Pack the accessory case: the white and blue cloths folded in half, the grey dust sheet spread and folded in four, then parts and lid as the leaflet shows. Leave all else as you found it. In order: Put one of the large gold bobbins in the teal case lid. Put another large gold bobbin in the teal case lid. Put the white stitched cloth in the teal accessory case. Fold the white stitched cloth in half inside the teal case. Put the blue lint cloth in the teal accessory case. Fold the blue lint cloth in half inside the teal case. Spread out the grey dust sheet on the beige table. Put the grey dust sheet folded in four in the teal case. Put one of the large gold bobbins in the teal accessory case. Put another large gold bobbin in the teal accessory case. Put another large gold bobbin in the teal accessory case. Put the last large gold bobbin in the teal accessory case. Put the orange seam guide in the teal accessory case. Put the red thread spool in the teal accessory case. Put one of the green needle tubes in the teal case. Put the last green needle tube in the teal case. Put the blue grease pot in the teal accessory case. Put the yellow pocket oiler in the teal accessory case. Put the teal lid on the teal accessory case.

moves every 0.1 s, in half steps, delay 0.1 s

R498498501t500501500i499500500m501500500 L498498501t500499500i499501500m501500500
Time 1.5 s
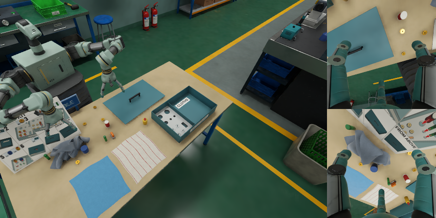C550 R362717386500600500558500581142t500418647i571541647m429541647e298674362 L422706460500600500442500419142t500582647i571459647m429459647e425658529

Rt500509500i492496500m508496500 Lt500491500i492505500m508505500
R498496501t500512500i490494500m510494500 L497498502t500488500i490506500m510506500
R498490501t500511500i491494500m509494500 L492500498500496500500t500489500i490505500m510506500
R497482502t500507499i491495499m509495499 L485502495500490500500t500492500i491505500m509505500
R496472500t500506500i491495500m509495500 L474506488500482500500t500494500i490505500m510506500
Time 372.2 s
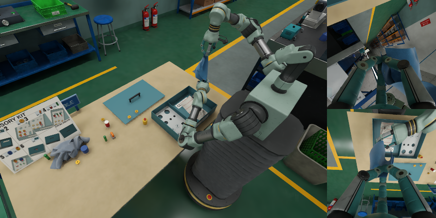C550 R578645488500600500405500468001t500498647i507505648m490510646e639611509 L586700484532524592406499533000t500509648i505496648m494496649e550721372

R512506516500472500500 L463464453473512510500
R512506516500470500500 L464462452471512511500
R514506517500470500500 L463462450471512511500
R515508516500470500500 L464464452471512511500
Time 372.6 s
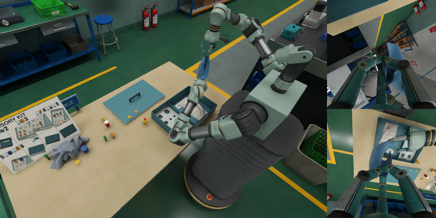C550 R579646491500600500412500453001t500498647i507505648m490510646e642611510 L580695477535539585408499539000t500509648i505496648m494496649e535709372

R512508516500470500500 L463462453471512511500
R512510516500470500500 L464458459471512514500
R514512515500468500500 L463452464472512516500
R515516512500466500500 L464446473470512517500
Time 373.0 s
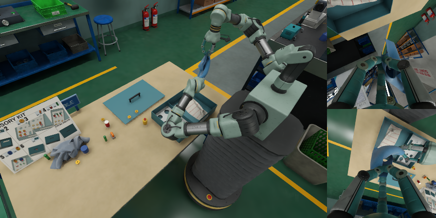C550 R581648494500600500422500438001t500498647i507505648m490510646e645612511 L573689469537555575411499545000t500509648i505496648m494496649e524694372

R515522512500466500500 L464442480469512518500
R515524512500466500500 L467438485470512519500
R515524512500464500500 L466436488470512519500
R515524512500464500500 L466434488470512519500
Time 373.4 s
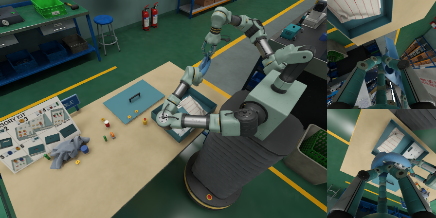C550 R583652496500600500435500424001t500498647i507505648m490510646e648613513 L567680466535571561414498551000t500509648i505496648m494496649e516676377

R515524509500464500500 L466434488470510519500
R516524511500464500500 L466434488470510519500
R515524509500464500500 L467436490471510521500
R514526510501464502500 L470438493469512522500
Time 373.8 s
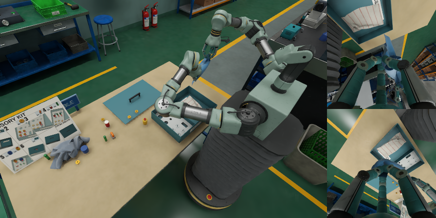C550 R585656498500600500453500412001t500498647i507505648m490510646e651616515 L560670464530584546418498557000t500509648i505496648m494496649e513656382

R513526509500464500500 L475438497469512522500
R509526506500464500500 L478440502469512522500
R508526505500464500500 L481442507469510522500
R507526503500464500500 L483444511470510524500
